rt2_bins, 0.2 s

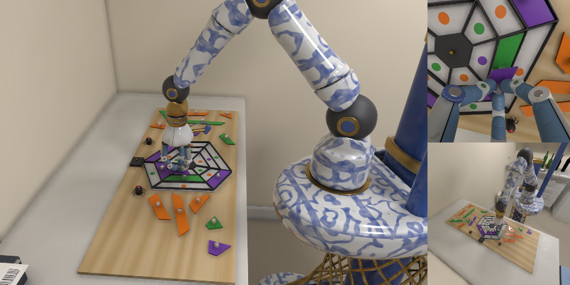R 448 -223 65, 0 0 -100, 40 92 0, 8, tips 0 -12 146, 9 6 147, -11 6 146. Base. Camera 521 655 675, -17 -84 -51, -98 19 2

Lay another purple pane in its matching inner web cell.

0 114 110 126 129 127 146 255 128 128 128 128 128 128 128 128 128 128 128 128
